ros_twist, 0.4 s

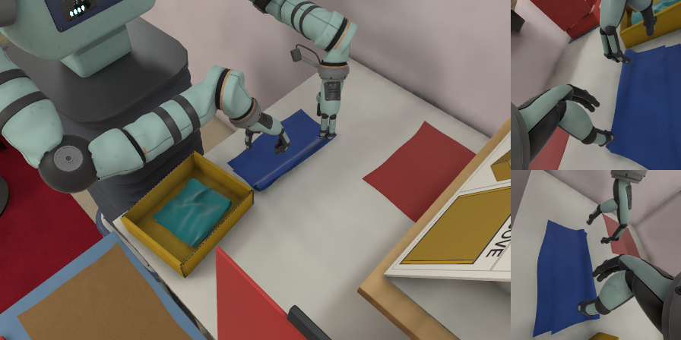R 403 111 81, -11 -7 -99, 73 67 -13, 50, tips 12 8 105, 18 70 105, 3 71 105. L 457 251 78, -12 7 -99, -72 68 14, 49, tips 12 -8 105, 18 -70 105, 3 -70 106. Base. Camera 773 -317 780, -40 43 -81, 74 67 -1

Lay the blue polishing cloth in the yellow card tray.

right_twist: {linear: {x: -0.038, y: 0.032, z: -0.007}, angular: {x: 0.08, y: -0.10, z: 0.58}}
right_gripper: {position: 0.050}
right_thumb: {thumb_x: 0.000, thumb_y: 0.000, thumb_z: 0.000}
right_index: {index_x: 0.000, index_y: 0.000, index_z: 0.000}
right_middle: {middle_x: 0.000, middle_y: 0.000, middle_z: 0.000}
left_twist: {linear: {x: -0.005, y: -0.021, z: -0.009}, angular: {x: -0.08, y: -0.08, z: -0.57}}
left_gripper: {position: 0.049}
left_thumb: {thumb_x: 0.000, thumb_y: 0.000, thumb_z: 0.000}
left_index: {index_x: 0.000, index_y: 0.000, index_z: 0.000}
left_middle: {middle_x: 0.000, middle_y: 0.000, middle_z: 0.000}
cmd_vel: {linear: {x: 0.000, y: 0.000}, angular: {z: 0.000}}
